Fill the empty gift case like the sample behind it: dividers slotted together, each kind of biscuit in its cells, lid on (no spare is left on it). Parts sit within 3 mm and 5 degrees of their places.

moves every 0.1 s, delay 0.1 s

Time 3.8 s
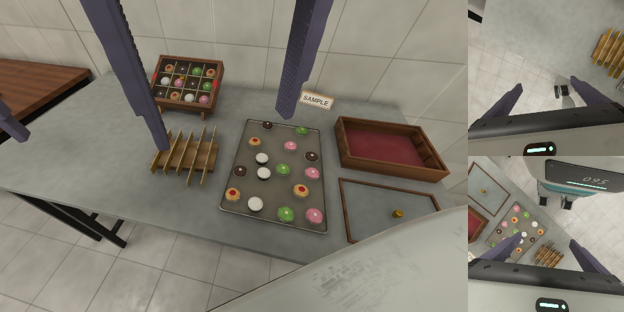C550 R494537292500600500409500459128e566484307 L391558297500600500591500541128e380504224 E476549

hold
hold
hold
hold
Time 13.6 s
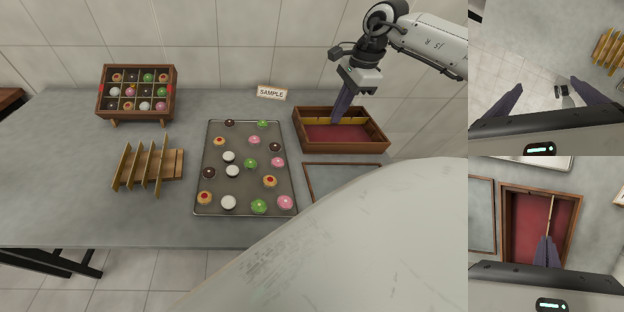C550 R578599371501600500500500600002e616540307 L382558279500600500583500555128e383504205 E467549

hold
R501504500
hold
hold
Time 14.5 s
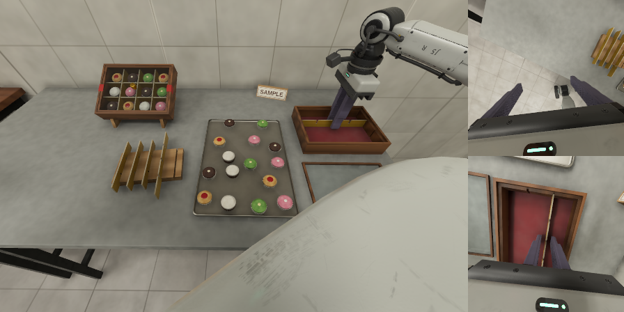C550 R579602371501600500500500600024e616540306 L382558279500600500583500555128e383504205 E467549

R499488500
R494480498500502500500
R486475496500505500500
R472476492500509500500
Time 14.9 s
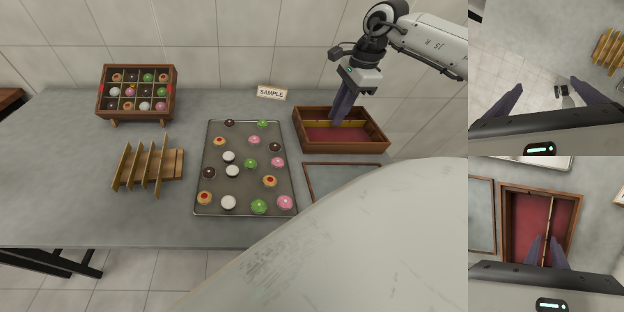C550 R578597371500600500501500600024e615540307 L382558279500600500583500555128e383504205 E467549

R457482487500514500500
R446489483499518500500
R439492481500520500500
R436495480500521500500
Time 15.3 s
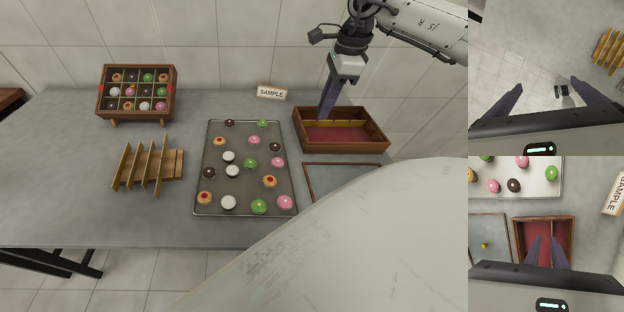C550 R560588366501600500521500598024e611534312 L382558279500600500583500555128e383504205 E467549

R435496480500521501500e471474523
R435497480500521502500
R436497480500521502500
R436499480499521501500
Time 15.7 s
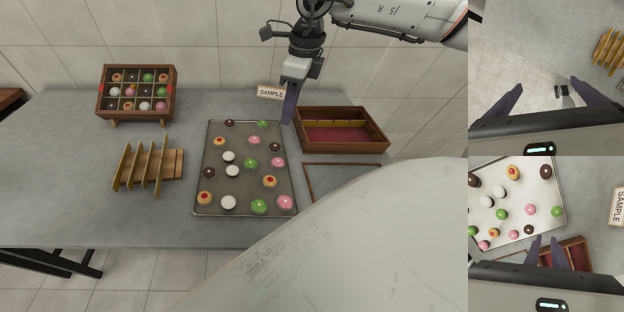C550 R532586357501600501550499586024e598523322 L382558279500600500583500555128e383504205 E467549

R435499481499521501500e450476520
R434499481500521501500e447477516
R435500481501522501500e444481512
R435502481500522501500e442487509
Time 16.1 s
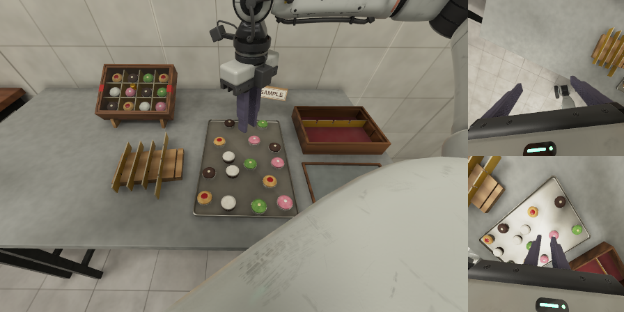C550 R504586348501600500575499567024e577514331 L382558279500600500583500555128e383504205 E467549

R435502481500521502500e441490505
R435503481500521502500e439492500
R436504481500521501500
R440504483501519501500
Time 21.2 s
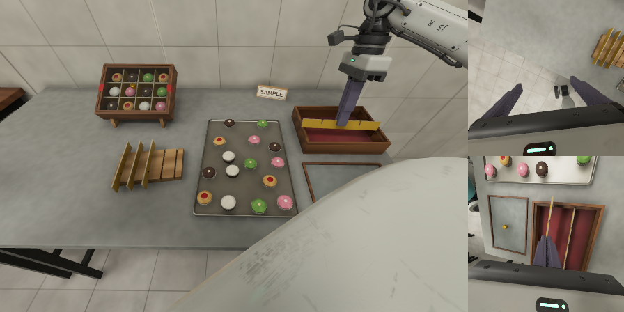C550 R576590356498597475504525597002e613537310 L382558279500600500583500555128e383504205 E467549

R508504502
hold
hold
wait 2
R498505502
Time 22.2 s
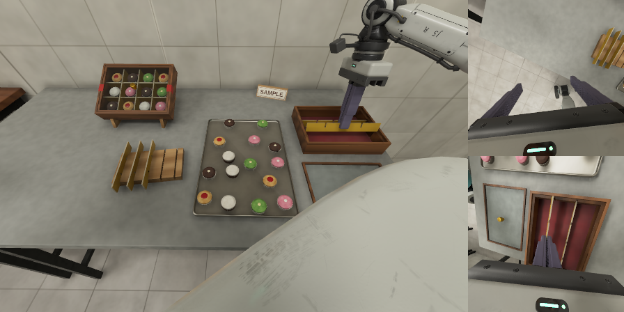C550 R578593358500596474500526596002e613537310 L382558279500600500583500555128e383504205 E467549

R500504504
R500505506
R500505507
R500504507
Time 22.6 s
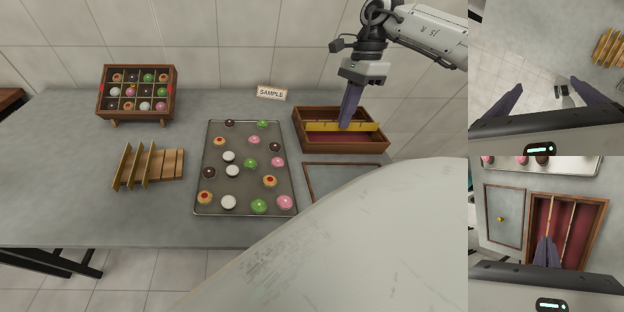C550 R578593359500596473500527596002e612537311 L382558279500600500583500555128e383504205 E467549

R500503507502500500500
R501503504506500500500
R501503502511500501500
R501503501513500501500
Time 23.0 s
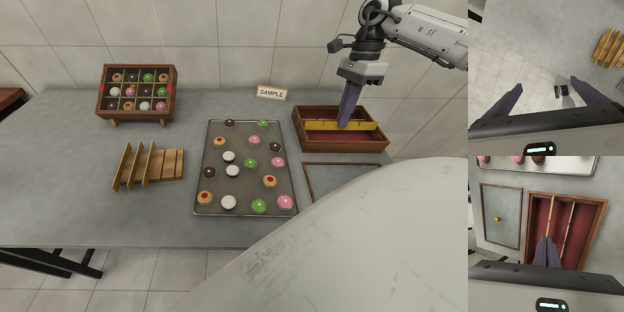C550 R578594360501597476500524597002e613537311 L382558279500600500583500555128e383504205 E467549

R502502501513500500500
R502501500512500500500
R501501500511500500500
R499501500
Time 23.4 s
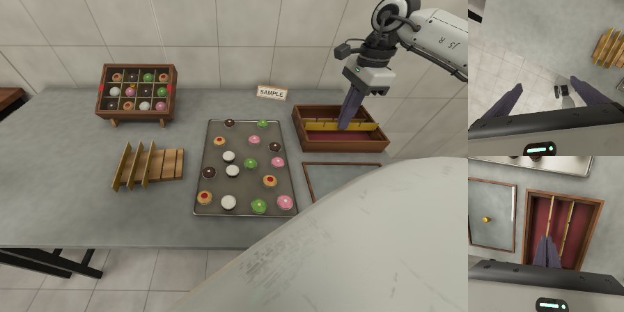C550 R578594360501600494500506600002e619542302 L382558279500600500583500555128e383504205 E467549

R497502500502500501500
R498505500
R500506500
R500504500
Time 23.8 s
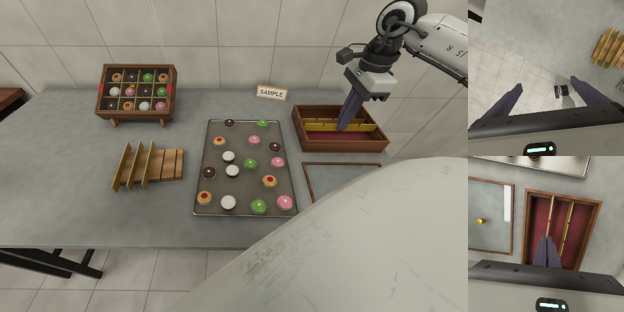C550 R577595360500600500500500600002e620543300 L382558279500600500583500555128e383504205 E467549

hold
hold
R501505500
R501510500
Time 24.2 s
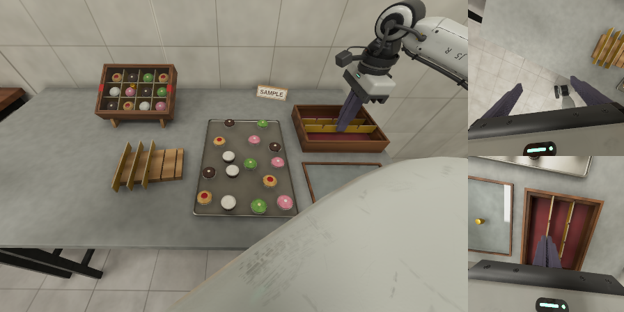C550 R578596360500600500500500600002e620543299 L382558279500600500583500555128e383504205 E467549

R501512499500500499500
R501510499500500499522
R501506500
R501504500
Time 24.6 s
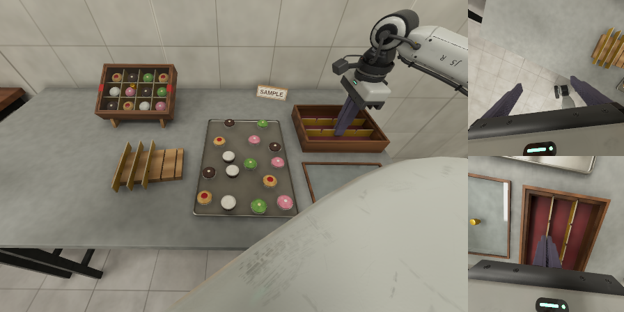C550 R578601360501600500500500600002e620544299 L382558279500600500583500555128e383504205 E467549

hold
hold
hold
hold
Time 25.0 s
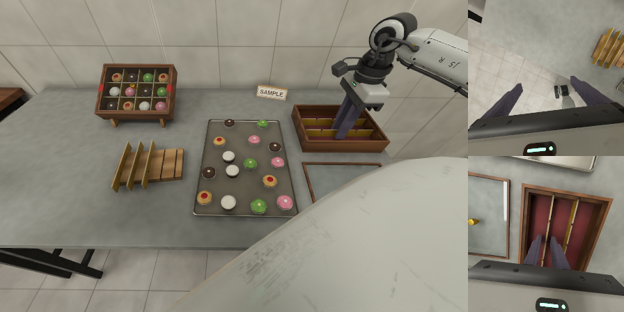C550 R578602360501600500500500600024e620544299 L382558279500600500583500555128e383504205 E467549

hold
R500495500
R499489500500501500500
R495480499500502500500
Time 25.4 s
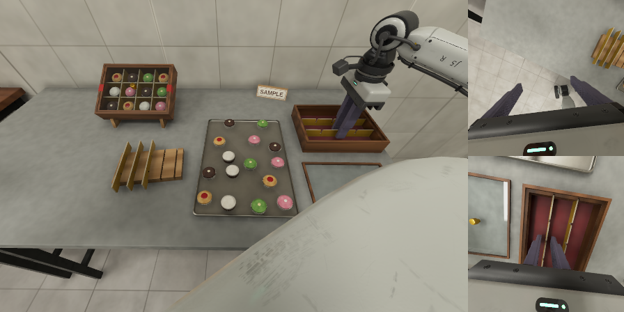C550 R578600360501600500500500600024e620544299 L382558279500600500583500555128e383504205 E467549

R489475498500503500500
R475477494500507500500
R461482492500512500500
R449488490500516500500
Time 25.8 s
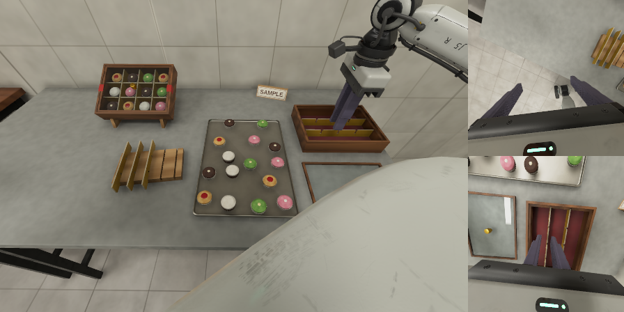C550 R570591358501600501509499600024e619542302 L382558279500600500583500555128e383504205 E467549

R441493488500518500500
R438495487500519501500
R439496486499519501500e471477529
R439496486499519501500
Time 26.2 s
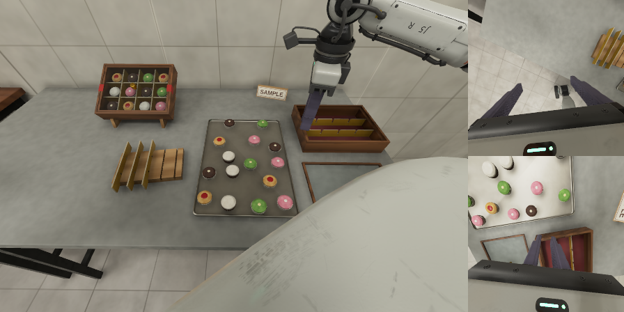C550 R545587353501600500535499594024e610535314 L382558279500600500583500555128e383504205 E467549

R438496488500520501500
R438498487500520501500
R438498488500519501500
R438499488500519501500e449480521
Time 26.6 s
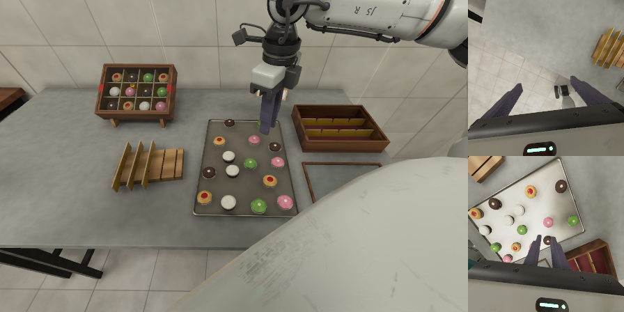C550 R518586347501600500561499580024e592524327 L382558279500600500583500555128e383504205 E467549

R438500487500520501500e447480516
R438501487501520501500
R438501488501519501500
R438501488500519501500
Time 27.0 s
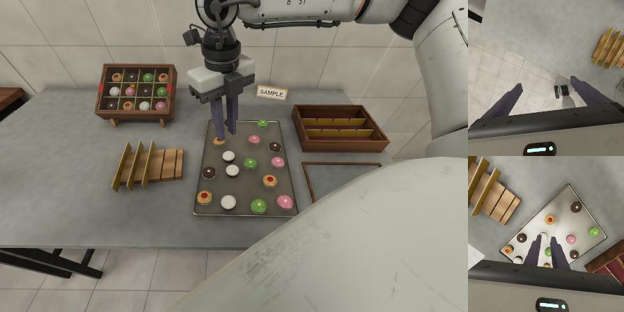C550 R491586341501600500581499559024e568516335 L382558279500600500583500555128e383504205 E467549

R438502488500519501500
R438503488500519501500
R439504488501519502500
R443504489501518502500
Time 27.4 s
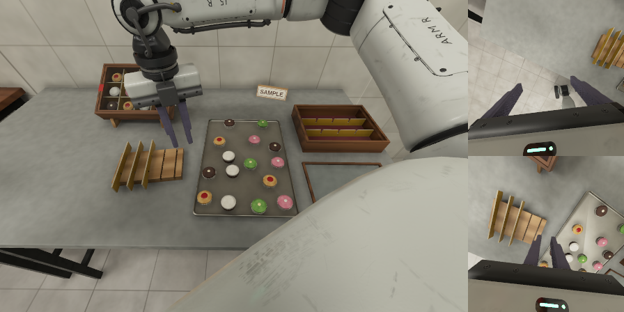C550 R464587335501600499594499533024e541514335 L382558279500600500583500555128e383504205 E467549

R449504491501516501500
R463503494501511501500
R478502497501507501500
R491500500
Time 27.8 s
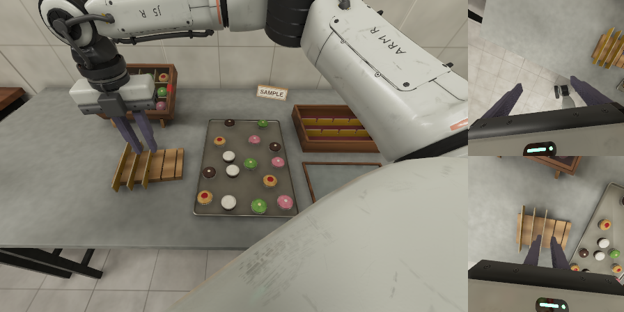C550 R445589330501600500599499514024e520516329 L382558279500600500583500555128e383504205 E467549

R498500501500501501500
hold
hold
hold
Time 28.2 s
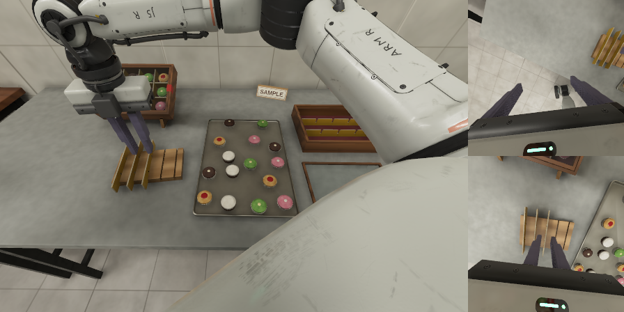C550 R443589330500600500599500512024e518516328 L382558279500600500583500555128e383504205 E467549

hold
R500505501
R500511500e498501500
R500520500
R499524499500499500489
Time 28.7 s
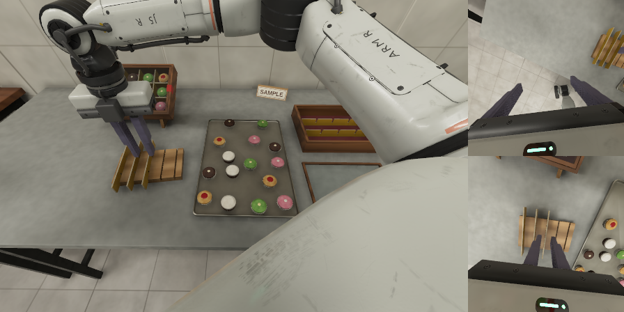C550 R443592330500600500599500512024e518517328 L382558279500600500583500555128e383504205 E467549

R500522499
R500515499
R500507500
hold
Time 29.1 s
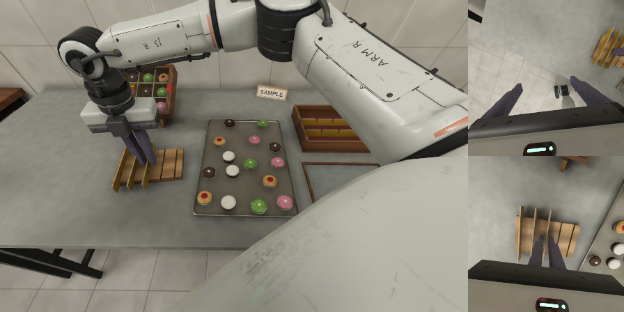C550 R443601330500600500599500513013e517521329 L382558279500600500583500555128e383504205 E467549

hold
R500500500500500500487
hold
hold
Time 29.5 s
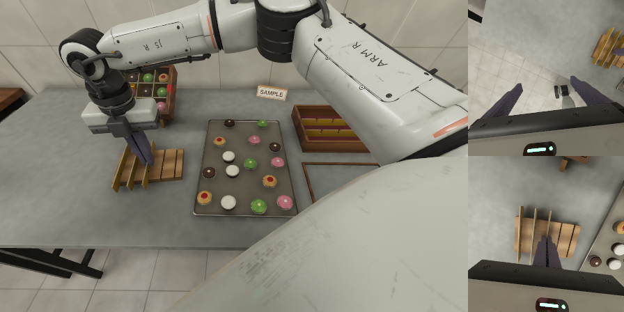C550 R443601330500600500599500513002e517521329 L382558279500600500583500555128e383504205 E467549

hold
R500497500
R501492500
R504484501
R510478502
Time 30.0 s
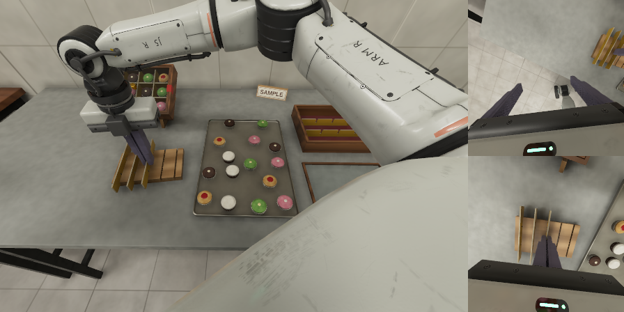C550 R443599330500600500599500512002e517520329 L382558279500600500583500555128e383504205 E467549

R524477505500501500500
R538481509
R551487513499501499500
R560491514498502499500
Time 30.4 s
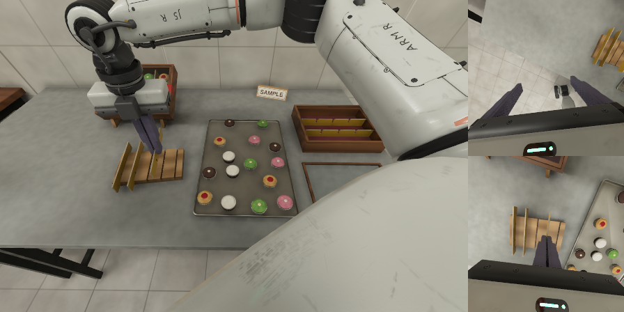C550 R453590333499600501599501512002e528515332 L382558279500600500583500555128e383504205 E467549

R564494514498502499500
R565495515
R565496515499501499500e561501497
R565496515499502499500
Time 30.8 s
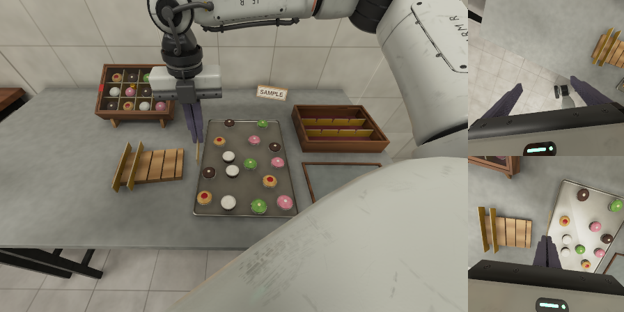C550 R480587339499600499600501509002e555514335 L382558279500600500583500555128e383504205 E467549

R564496515498502498500
R565497516
R565498516499502499500
R565499515499502499500
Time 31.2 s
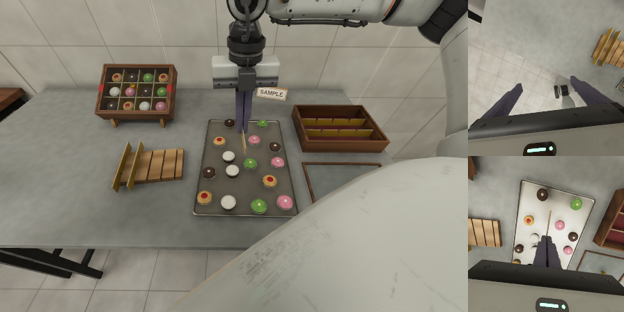C550 R508585346500600497600500507002e581518331 L382558279500600500583500555128e383504205 E467549

R565499515
R565499516499501499500
R565500516499502499500
R565502516499502499500
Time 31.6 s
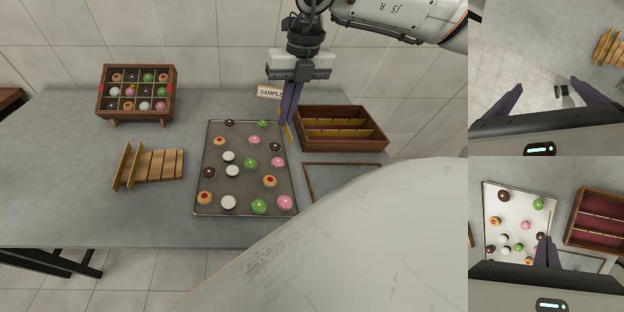C550 R536584352499600496600501505002e602528320 L382558279500600500583500555128e383504205 E467549

R565502516499502498500
R565502516
R565504516499502499500
R564505515
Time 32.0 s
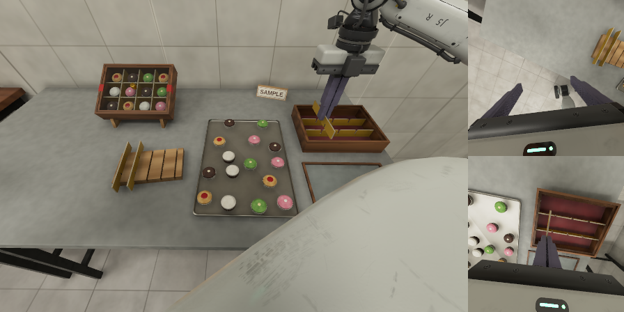C550 R564585359500600494600501502002e614537309 L382558279500600500583500555128e383504205 E467549

R556507513
R545508511500501498500e504509493 Le500500501
R529508508
R514506505
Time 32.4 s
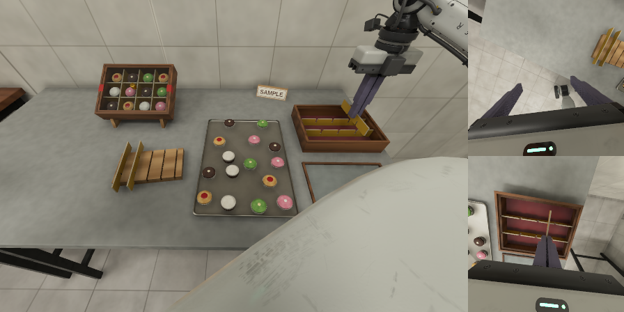C550 R588588364499600493600501500002e618542303 L382558279500600500583500555128e383504205 E467549

R506504502
hold
hold
hold
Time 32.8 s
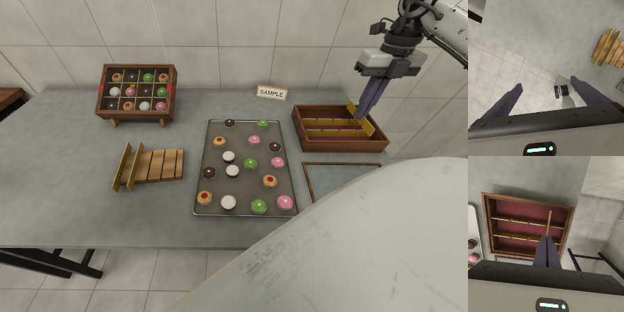C550 R592590365500600493600500500002e618543303 L382558279500600500583500555128e383504205 E467549

hold
R498506501
R497511502500501501500
R498509503
R500505503
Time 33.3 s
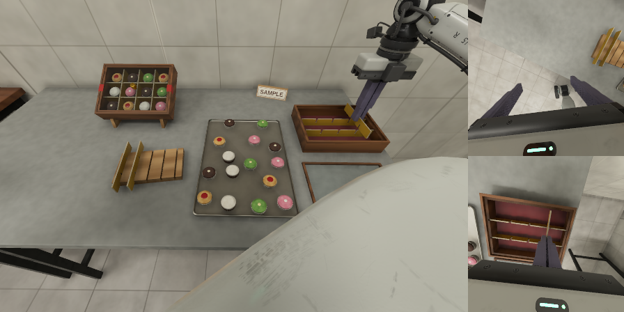C550 R591593366500600493600500499002e618543303 L382558279500600500583500555128e383504205 E467549

R500505502503500500500
R500506500505500500500
R500506499505500500500
R500507499
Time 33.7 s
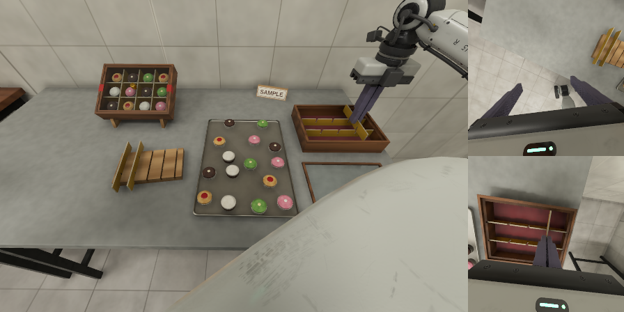C550 R591595367500600498600500499002e619544301 L382558279500600500583500555128e383504205 E467549

R500508500501500500500
R500510500
R500510499
R500509499
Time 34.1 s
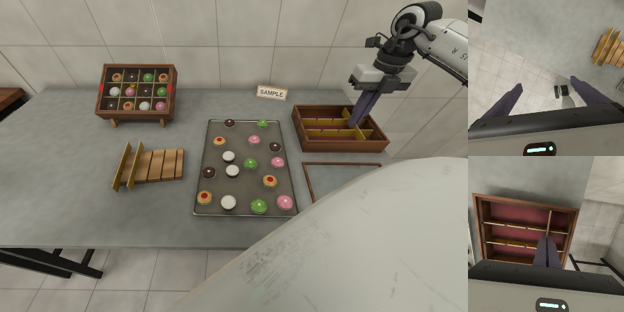C550 R591599366500600499600500499002e620545299 L382558279500600500583500555128e383504205 E467549

R500505500
hold
hold
R500500500500499500522
hold
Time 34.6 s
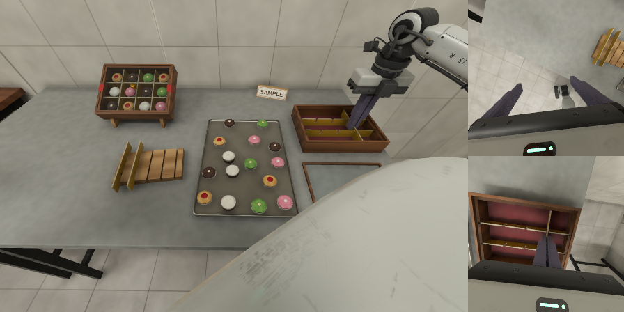C550 R591601366500600500600500499002e620546298 L382558279500600500583500555128e383504205 E467549

R500500500500500500500
hold
hold
hold
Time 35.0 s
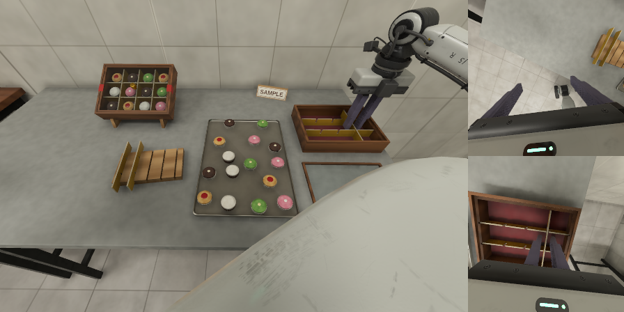C550 R591601366500600500600500499024e620546298 L382558279500600500583500555128e383504205 E467549

R499497500
R500492500
R497485499
R491477498
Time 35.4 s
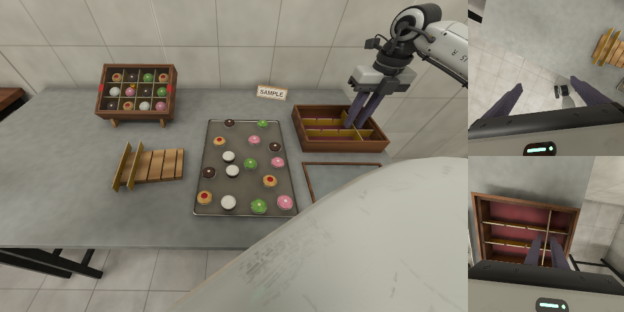C550 R591598366500600500600500499024e620546299 L382558279500600500583500555128e383504205 E467549

R479475496
R465480492500499500500
R451487488
R442492485499498500500
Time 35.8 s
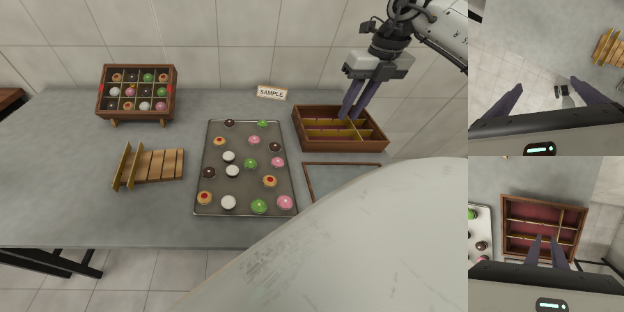C550 R579589364500600500600500500024e619543302 L382558279500600500583500555128e383504205 E467549

R437495485
R435497485500499500500
R435497484500498501500e475476526
R435498484
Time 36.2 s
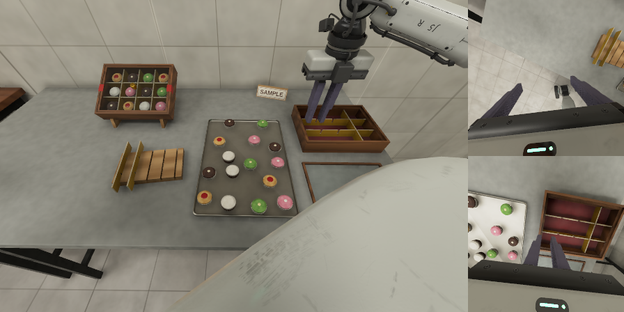C550 R551587357501600500600499503024e612535312 L382558279500600500583500555128e383504205 E467549

R436497485500499501500
R435499484499498501500
R435499485500498501500
R435500485500499501500e450476523
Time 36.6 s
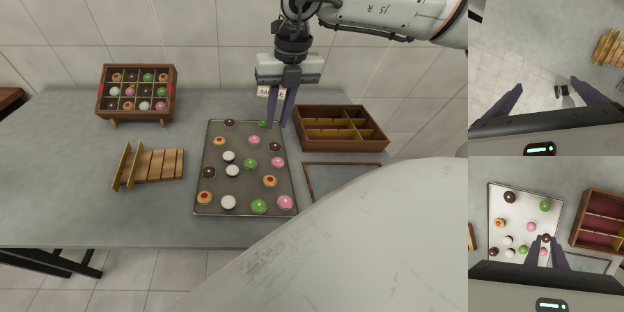C550 R523586350501600500600499505024e597524324 L382558279500600500583500555128e383504205 E467549

R434500485500499501500
R434500486500498501500
R434502485
R434502485500498502500
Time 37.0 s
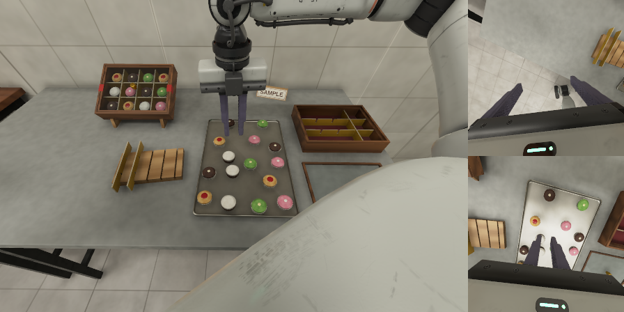C550 R495586343501600500600499508024e572515333 L382558279500600500583500555128e383504205 E467549

R435502485e439492502
R435503486500498501500
R434503486
R434504486501499501500
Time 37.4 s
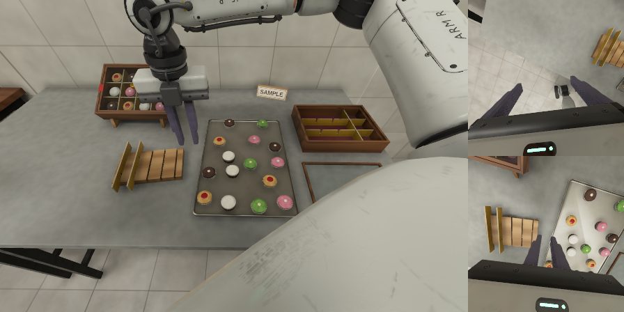C550 R467587336501600499599499510024e545512334 L382558279500600500583500555128e383504205 E467549

R437504487501498501500
R442504488
R453504490
R468502494501499502500
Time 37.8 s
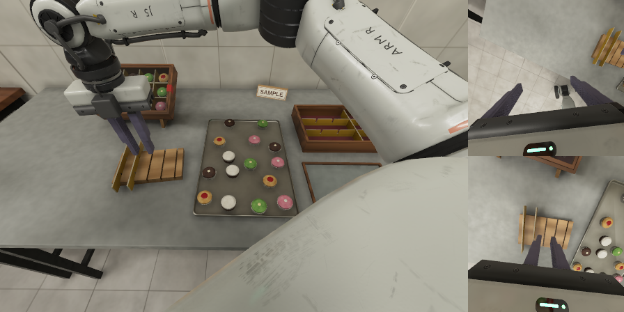C550 R441589329502600500599498512024e518516327 L382558279500600500583500555128e383504205 E467549

R483501499
R494500501
hold
hold
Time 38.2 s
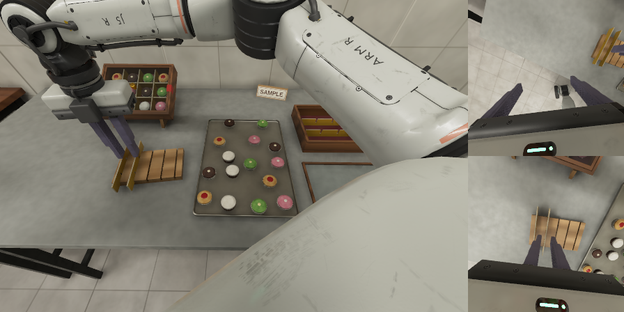C550 R435590328500600500599500513024e509518323 L382558279500600500583500555128e383504205 E467549

hold
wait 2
R499505501
R499511501
R500519501
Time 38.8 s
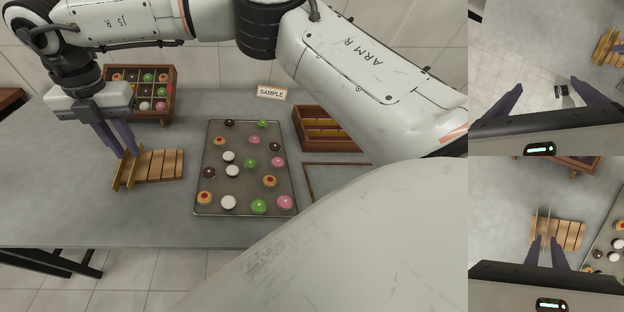C550 R435591328500600500599500513024e510518323 L382558279500600500583500555128e383504205 E467549

R500524502499501500489
R499521502
R499514501
R500506500
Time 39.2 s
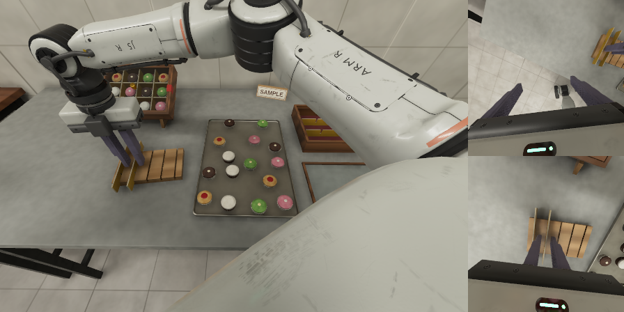C550 R434600329500600499599500512024e509523324 L382558279500600500583500555128e383504205 E467549

hold
hold
R500500501500500500487
hold
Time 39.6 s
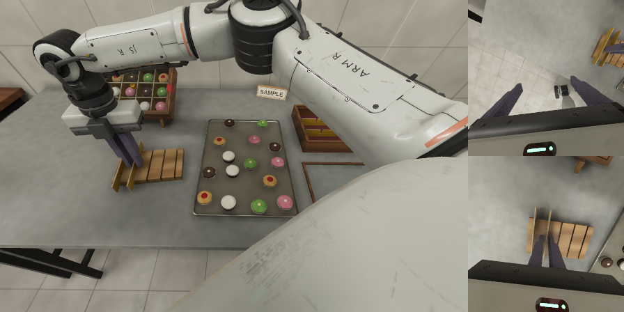C550 R434601329500600499599500512004e509523324 L382558279500600500583500555128e383504205 E467549

R500500500
hold
hold
R500497500
R500492500
